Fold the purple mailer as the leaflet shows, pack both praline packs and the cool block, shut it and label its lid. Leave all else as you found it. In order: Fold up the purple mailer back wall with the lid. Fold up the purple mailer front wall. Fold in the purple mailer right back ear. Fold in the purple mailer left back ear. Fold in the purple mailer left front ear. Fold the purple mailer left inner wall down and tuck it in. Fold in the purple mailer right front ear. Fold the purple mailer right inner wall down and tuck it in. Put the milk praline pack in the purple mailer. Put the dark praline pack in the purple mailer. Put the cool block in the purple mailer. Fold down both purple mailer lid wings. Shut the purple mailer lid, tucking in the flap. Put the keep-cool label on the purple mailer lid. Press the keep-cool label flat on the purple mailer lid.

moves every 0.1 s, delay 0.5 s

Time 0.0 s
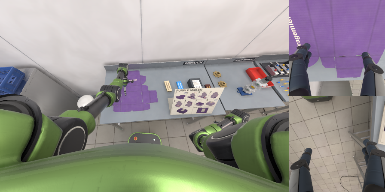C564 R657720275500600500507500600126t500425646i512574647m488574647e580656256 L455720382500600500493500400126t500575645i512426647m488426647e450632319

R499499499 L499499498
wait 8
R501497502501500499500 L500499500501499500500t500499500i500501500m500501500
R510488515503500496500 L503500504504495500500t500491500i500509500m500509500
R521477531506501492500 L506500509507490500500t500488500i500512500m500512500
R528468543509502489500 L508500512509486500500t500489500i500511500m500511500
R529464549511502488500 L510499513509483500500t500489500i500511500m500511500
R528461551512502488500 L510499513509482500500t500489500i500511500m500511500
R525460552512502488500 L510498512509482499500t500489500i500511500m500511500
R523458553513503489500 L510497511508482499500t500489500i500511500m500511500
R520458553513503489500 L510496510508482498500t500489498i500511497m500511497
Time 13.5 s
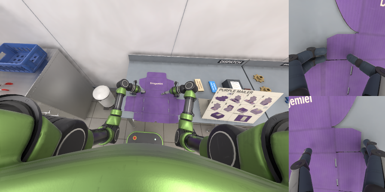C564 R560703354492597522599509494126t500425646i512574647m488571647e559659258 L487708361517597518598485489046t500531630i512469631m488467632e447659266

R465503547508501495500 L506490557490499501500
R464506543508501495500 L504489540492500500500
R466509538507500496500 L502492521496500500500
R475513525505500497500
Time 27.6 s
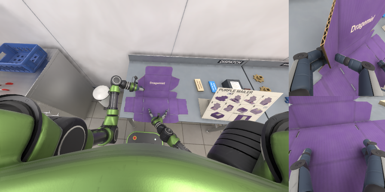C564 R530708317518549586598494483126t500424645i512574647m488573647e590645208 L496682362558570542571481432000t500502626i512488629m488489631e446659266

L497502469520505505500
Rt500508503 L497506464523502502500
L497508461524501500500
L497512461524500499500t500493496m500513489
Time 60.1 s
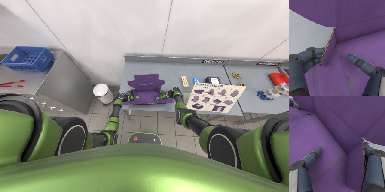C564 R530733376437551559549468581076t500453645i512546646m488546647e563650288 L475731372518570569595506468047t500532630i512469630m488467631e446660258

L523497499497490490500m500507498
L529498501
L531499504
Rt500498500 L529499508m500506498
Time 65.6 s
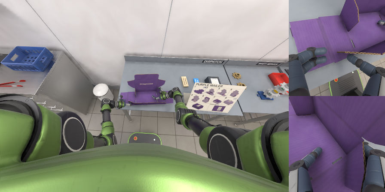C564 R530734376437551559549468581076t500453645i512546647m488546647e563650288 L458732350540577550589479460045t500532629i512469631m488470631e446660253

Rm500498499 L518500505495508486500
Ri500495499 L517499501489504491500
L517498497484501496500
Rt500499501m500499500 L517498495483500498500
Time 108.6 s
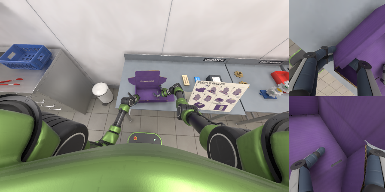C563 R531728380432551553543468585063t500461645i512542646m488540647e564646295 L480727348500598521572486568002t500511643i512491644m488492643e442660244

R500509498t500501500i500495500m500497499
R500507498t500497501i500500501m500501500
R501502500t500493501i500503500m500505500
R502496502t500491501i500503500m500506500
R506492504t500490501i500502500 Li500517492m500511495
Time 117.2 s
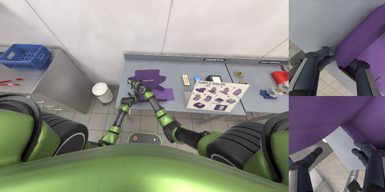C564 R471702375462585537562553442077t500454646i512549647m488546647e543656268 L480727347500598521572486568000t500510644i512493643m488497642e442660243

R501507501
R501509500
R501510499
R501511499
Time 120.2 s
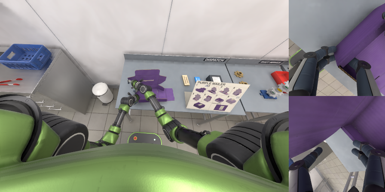C564 R471704376461585537562553443077t500454646i512549647m488546646e543656270 L480726348500598521572486568004t500513645i512490644m488495642e442660243

R518468494i500490501 L501465499t500500501m500497501
R534473491i500488501 L501461499
R548479488 L501460499i500499500m500499500
R553481487 L501461499
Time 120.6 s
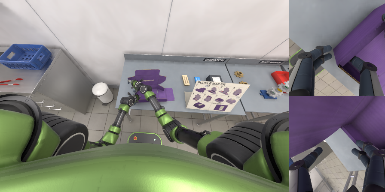C564 R471702376461585536562553442081t500454646i512557646m488546646e543656269 L480725347500598521572486568032t500527645i512477646m488479645e442660242

R555482486 L501472499
R554482486 L500484499
R554483486
R551483487
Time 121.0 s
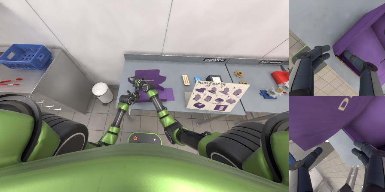C564 R477693374461585536562553442077t500454646i512549646m488546646e546657266 L480715347500598521572486568036t500528646i512475646m488475647e442659241

R537488490
R521493494
hold
hold
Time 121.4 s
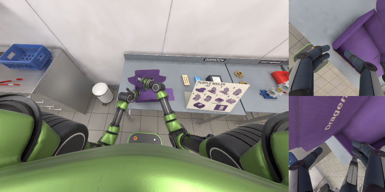C564 R495687370461585536562553442075t500454646i512546647m488546646e551659258 L480706347500598521572486568036t500528646i512474646m488474647e442659241

hold
hold
hold
hold
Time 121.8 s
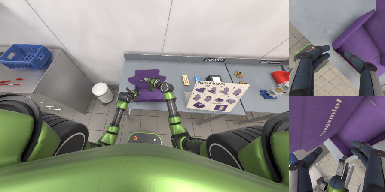C564 R506683367461585536562553442075t500454646i512546647m488546646e554660253 L480706348500598521572486568036t500527646i512474646m488474647e442659242

hold
L500499499
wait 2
Lt500508500i500491500m500491500
Lt500516500i500483500m500483500
Lt500524500i500476500m500476500
Lt500527500i500473500m500473500
Lt500528500i500474500m500473500
Lt500525499i500478500m500478500
Li500486500m500486500
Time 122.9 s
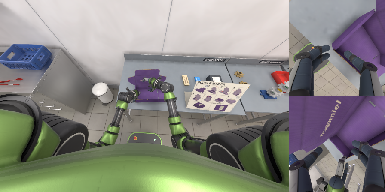C564 R506683367461585536562553442075t500454646i512546647m488546646e554660253 L480706347500598521572486568039t500529646i512473646m488473647e442659241

Li500490499m500490499
hold
Rt500498500i500501500m500501500
Rt500491502i500507502m500507502
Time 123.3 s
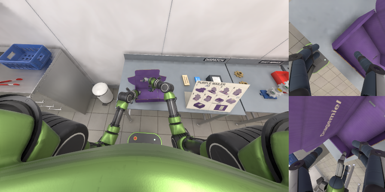C564 R506683367461585536562553442075t500454646i512546647m488546646e554660253 L480706347500598521572486568098t500559647i512443647m488443647e442659241

Rt500483502i500514502m500514502 Li500499500
Rt500478500i500523500m500523500
Rt500480498i500517499m500517499
Rt500487498m500510499
Ri500507499m500507499
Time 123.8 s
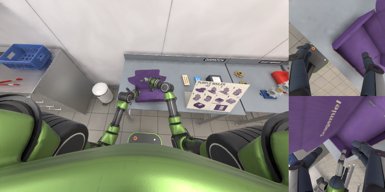C564 R506683367461585536562553442076t500453646i512546647m488546646e554660253 L480706347500598521572486568126t500575645i512427646m488426647e442659241

Rm500505499
hold
R508498497499502501500t500509500i500491500m500491500 L508499507499501502500
R524497494497505501500t500512500i500488500m500488500 L521498522496503504500
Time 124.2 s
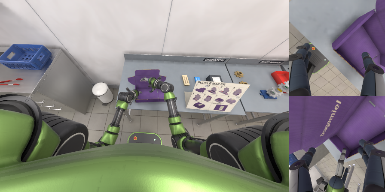C564 R506683367461585536562553442118t500431647i512567648m488566648e554660253 L480706347500598521572486568126t500575645i512426646m488426646e442659241

R538493493495507503500t500512500m500489500 L533498536494505506500
R546488494494509504500t500511499i500490499m500490499 L541499544492505506500
R544480499495509506500t500511500i500489500m500489500 L540503542492503505500
R539471505498509508500t500512500i500489500m500489500 L535506535493502503500
R531464510500508509500t500512500i500488500m500488500 L525511525495501502500
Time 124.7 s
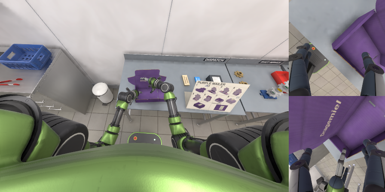C564 R507683367461585536562553442126t500427646i512571647m488571647e554660253 L480706348499598521572486568126t500575645i512426646m488426646e442659242

R523462513502506509500t500512497i500489497m500488496 L516515516497500500500
R517464515503505508500t500512492i500489493m500488492 L509521509498500500500
R515470517504505507500t500513485i500488486m500487485 L504525504
R516479520503506505500t500510488i500490488m500491489 L501532501
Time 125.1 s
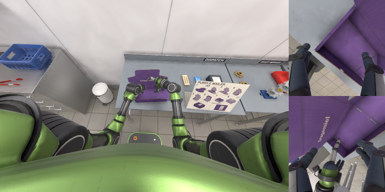C564 R519680365461585535554552434097t500442645i512556647m488556647e555660250 L492706360494599513576496565126t500575645i512426646m488426646e449660262

R519489522502508503500t500502500i500498500m500499500 L500542499
R523501523501510501500t500501497i500499497m500499497 L499544498
R527511523499512499500t500501499i500500499m500500499 L499537498
R529521521498513497500t500504496i500496497m500497497 L499526498
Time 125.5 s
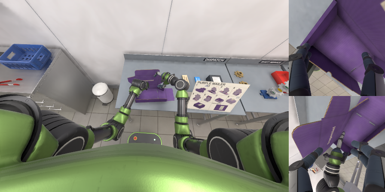C564 R528669369455580539543558431067t500457643i512542644m488541643e556660253 L498711367492599508576501565126t500575645i512426646m488426646e454658272

R530527519497513496500t500501497i500498496m500499497 L499520498
R531533516496512495500t500500499i500500499m500500499 L499515499
R530537512496511495500t500502499i500499499m500498499
R528541510495510495500t500500499i500501500m500501500 Lm500502501
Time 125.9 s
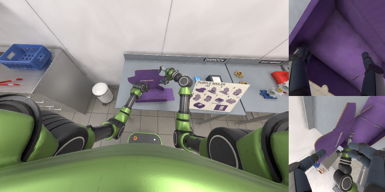C564 R534664376455577545535561429053t500465635i512535637m488534636e557659258 L499723367492599507576502565126t500575645i512426646m488426646e454658273

R526543508494510495500t500502499i500498499m500499499 Lt500501500
R524545506494509495500t500500499 Lm500503501
R521546503493507495500i500499499 Lm500504502
R518547501493506495500
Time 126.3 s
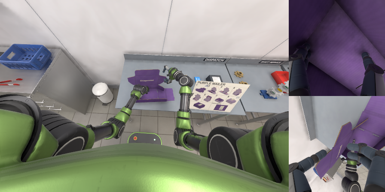C564 R544672383464580548526558423047t500467630i512531632m488531631e558659260 L499730367492599508576501565126t500575645i512426646m488424646e455657274

R515548499493504495500 Lt500502499m500505502
R510549496493503496500 Lm500505502
R505550494492501497500 Lm500506502
R498549492492499498500
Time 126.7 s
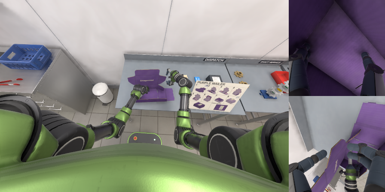C564 R553686387473585546520552417045t500469629i512531631m488531631e558659262 L499730368493599508576500565126t500574646i512426646m488424645e455657275

R491548491492496498500 Lm500507503
R484546490493493499500
R479544488493491499500 Lt500502499
R480536489494492500500 L498507498m500508503
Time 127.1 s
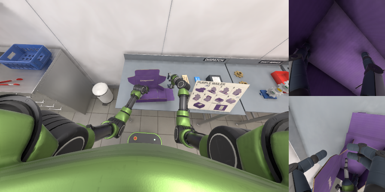C564 R559702387480589540518544412045t500468629i512530631m488530631e559658264 L499730368493599508576500565126t500574646i512426646m488424646e455657275

R486522492 L498504498
L498503500m500509504
R498502498499499500500 L498503505t500502500
L498503512
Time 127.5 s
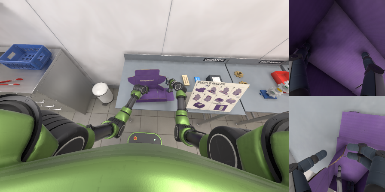C564 R557718384480593532522536409045t500468629i512530631m488530631e559658266 L499730368492599508576501565126t500575645i512426646m488424646e455657276

L498504518
L498504524m500508503
L498504530
L497504532
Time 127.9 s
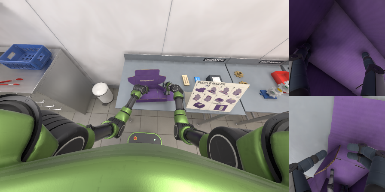C564 R552727381478594526528531409045t500468629i512530631m488530631e558657268 L499730368492599508576501565126t500575645i512426646m488425646e455657275

L497504530
L497504524t500499500
L498504517t500499500
Rt500500501 L498505511
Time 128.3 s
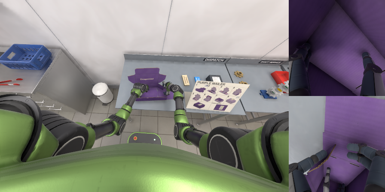C564 R552727380478594525529531409045t500468629i512530631m488530631e558657268 L499730373492599507576501565126t500576645i512426646m488426647e456656280

L498507506
L498508503m500510502
R499500500 Lt500499501m500510503
Lm500511503
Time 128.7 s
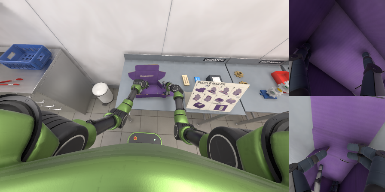C564 R552727380478594525529530409045t500468629i512530631m488530631e558657268 L498730382492599507577501564126t500577645i512426646m488425647e459652289

Lm500512504
Rt500500499 Lt500499500
Lm500513504
Lt500498500m500513505
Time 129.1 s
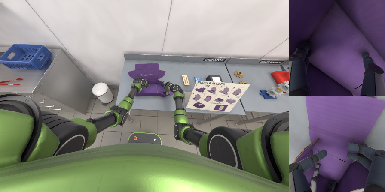C564 R552727380478594525529530409045t500468630i512530631m488530631e558657268 L498730385492599508577501564126t500576645i512426646m488424646e460651292

Lm500514505
R499500501
Lm500515506
Rm500501500 Lm500516506
Lt500498501i500501501
Lm500517506
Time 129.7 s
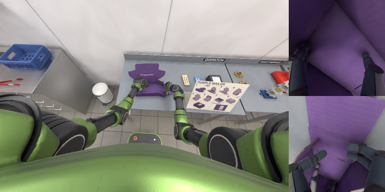C564 R552727381478594525529530409045t500468629i512530631m488530631e558657269 L498730386493599508577501564126t500576645i512426646m488423645e460651293

Li500501500
Lm500518506
Lt500498502
L497505500m500519506
L497503499
Rm500499500 L494503496t500497501
L489504493m500518505
L483504487
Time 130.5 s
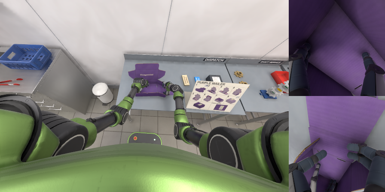C564 R552727381478594525529531409045t500468629i512530631m488531631e558657269 L498730386492599507577501564126t500576645i512426646m488424646e460650293

L477505482i500499500
L471506476t500497501i500496499m500512503
L468506473t500498501m500509502
L468506473i500492497m500506502
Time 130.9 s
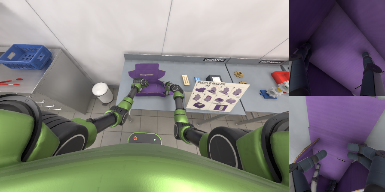C564 R552727381478594525529530409045t500468629i512530631m488531631e558657268 L498730385492599507577501564126t500576645i512427646m488427647e460651292

L473506476i500491497m500505502
L478506481t500499500i500489496m500503501
L484506485i500489496m500502501
L489508489i500489496m500501501
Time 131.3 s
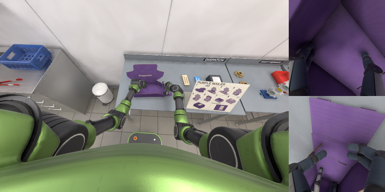C564 R552727380478594525529530409045t500468629i512530631m488530631e558657268 L491729380491599507576502565124t500574646i512432649m488434649e456653286

L493510493t500501500i500489495m500501501
Li500489495m500501501
L496511495t500503499i500489494m500500501
Li500488495m500499500
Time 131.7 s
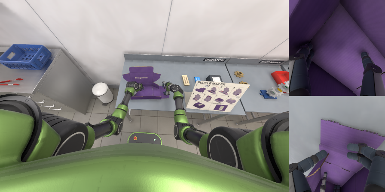C564 R552727380478594525529530409045t500468629i512530631m488530631e558657268 L483730375491599507576502565125t500573646i512430648m488432649e452657278

Lt500504498i500488494m500499499
Lm500498499
L496510494t500504498i500488495m500498499
R491500503496500503500 Lt500504498i500487495m500497499
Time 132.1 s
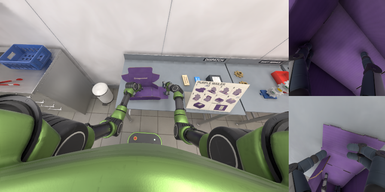C564 R552727381478594525529531409045t500468629i512530631m488530631e558657268 L482730374491599507576502565126t500572647i512428648m488430648e451657277

R477500508490499509500
R464498513483499515500 Lt500504498i500488494m500498499
R456494514478499518500 Lm500499499
R459492508477500518500 Lt500503499
R470491497479500517500
R480493488482501516500
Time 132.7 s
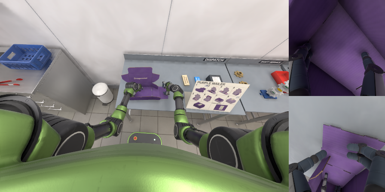C564 R551727381478594524528530409045t500468629i512530631m488530631e558657269 L482730374491599507576502565126t500574646i512427647m488428647e451657277

R486494482484501515500 Lm500500501
R487496481484502515500 Lt500502500
R488496481484502515500 Lt500501500i500490496
R487497483487502516500 Li500491496
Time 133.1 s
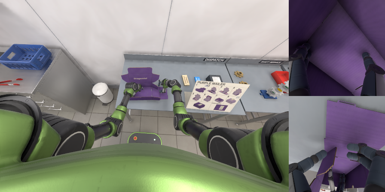C564 R539726384461592504525515404045t500468629i512530631m488530631e558652283 L482730374492599508576502565126t500576645i512425646m488426646e451657276

R485499485491503519500
R483500488496504521500 Lm500501501
R482500490498506522500
R479500492499505518500t500501501 Li500492496
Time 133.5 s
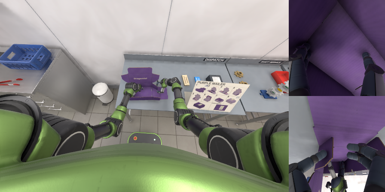C564 R533724379445583488523501403045t500468629i512530631m488530631e559650288 L482730374492599508576501565126t500576645i512425646m488425646e451657276

R474500494 Lt500501499
R472500497502504505500 Lm500502500
R475501499505507502500 Lt500500499
R479501501508511501500
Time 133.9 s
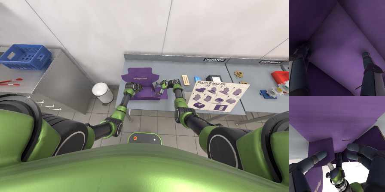C564 R528724374429568481520493402045t500468629i512530631m488530631e561649290 L482730374492599508576501565126t500576645i512425646m488425646e451657276

R482502502509514501500 Lt500500501i500493497
R484502503509515501500
R484502503509515500500t500499500 Lt500499501m500503501
R485501504506516501500 Li500493497
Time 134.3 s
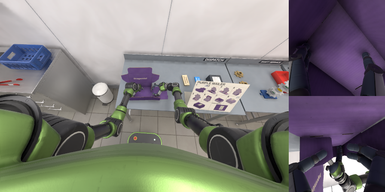C564 R520723373419556484516496401044t500469630i512530631m488530631e560649289 L482730374492599508576501565126t500576645i512425646m488425647e451657276

R484500506501518504500 Lm500503502
R484498508496519506500
R483497509493520508500t500499499 Lt500498500i500494497
R484497508493517507500
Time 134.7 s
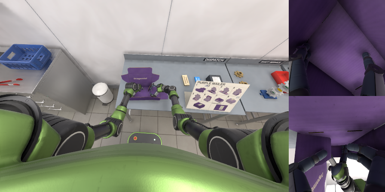C564 R514724374417556500503505400044t500469630i512530631m488530631e557654280 L482730374492599508576501565126t500576645i512425646m488425646e451657276

R486498505 Lt500498501m500504502
R494499501500502500500t500499500 Li500495498
R503500496504492496500
R513501493507485494500
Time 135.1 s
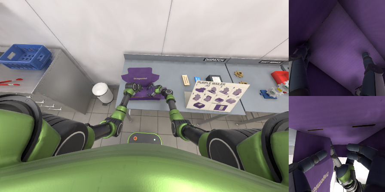C564 R510724376417553518484508402044t500469630i512530631m488530631e555656273 L482730374492599508576501565126t500576645i512425646m488425646e451657276

R518502491508481493500 Lm500504501
R521502491506481493500t500500501 Li500495498
R522500493501482496500 Lm500505501
R524498495495483498500 Lt500497501i500496498
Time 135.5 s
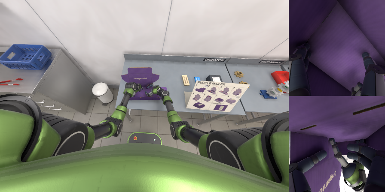C564 R506723379417549527470501405045t500468629i512530631m488530631e553657270 L482730374492599508576501565126t500576645i512425646m488425647e451657276

R525498496492484499500 Lm500505502
R526498497490485499500
R525497496490485499500 Li500496499
R524497498491487495500 Lt500496502
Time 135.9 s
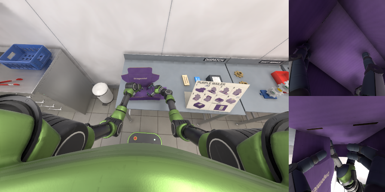C564 R510724376417554516487510401045t500468629i512530631m488530631e555656273 L482730374492599508576501565126t500576645i512425646m488425646e451657276

R521497501494489489500 Lm500506503
R519497505497492483500
R517498507500493479500 Li500497498
R520494505507490478500 Lm500507503
